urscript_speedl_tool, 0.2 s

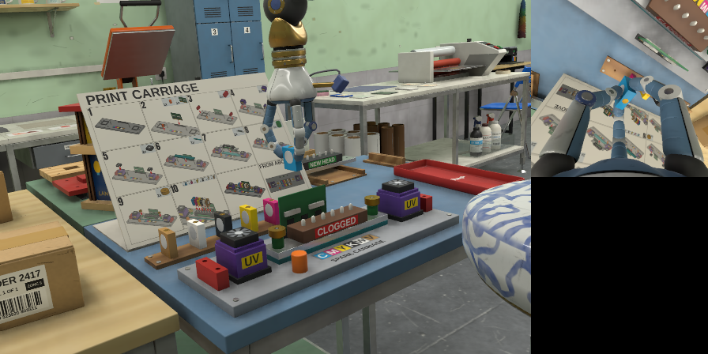R 39 185 912, 0 100 -1, -81 0 -59, 20, tips 0 -3 145, 23 12 146, -23 12 146. Base. Camera 304, -2 24 97, 100 8 0

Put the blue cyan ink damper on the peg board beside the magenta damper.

speedl(in_tool([-0.061, -0.041, 0.194, 0.00, 0.00, 0.00]), a=5)
rq_move(245)
set_thumb([0.000, 0.000, 0.000])
set_index([0.000, 0.000, 0.000])
set_middle([0.000, 0.000, 0.000])
set_base([0.000, 0.000, 0.00])
